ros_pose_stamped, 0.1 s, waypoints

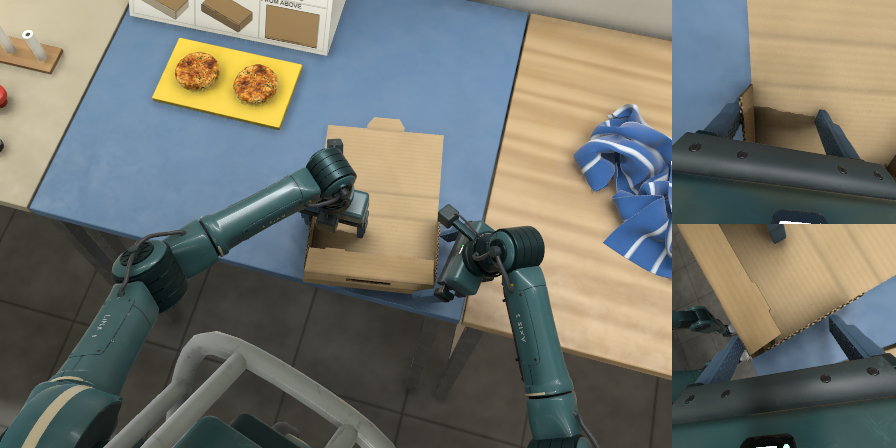R 514 -114 43, 7 50 -86, 99 -17 -2, 108. L 554 72 15, 4 1 -100, 0 -100 -1, 85. Base. Camera 67 -105 1184, 38 14 -91, 28 -96 -3
right_pose: {position: {x: 0.5138, y: -0.1144, z: 0.0430}, orientation: {x: -0.740, y: -0.620, z: -0.194, w: 0.173}}
right_gripper: {position: 0.1083}
left_pose: {position: {x: 0.5543, y: 0.0720, z: 0.0154}, orientation: {x: -1.000, y: 0.000, z: -0.021, w: 0.007}}
left_gripper: {position: 0.0846}
base: {forward: 0.0000, left: 0.0000, turn_left: 0.000}

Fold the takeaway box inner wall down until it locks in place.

right_pose: {position: {x: 0.5164, y: -0.1148, z: 0.0469}, orientation: {x: -0.749, y: -0.606, z: -0.149, w: 0.223}}
right_gripper: {position: 0.1080}
left_pose: {position: {x: 0.5539, y: 0.0772, z: 0.0034}, orientation: {x: -0.999, y: -0.002, z: -0.019, w: 0.028}}
left_gripper: {position: 0.0840}
base: {forward: 0.0001, left: 0.0002, turn_left: 0.001}
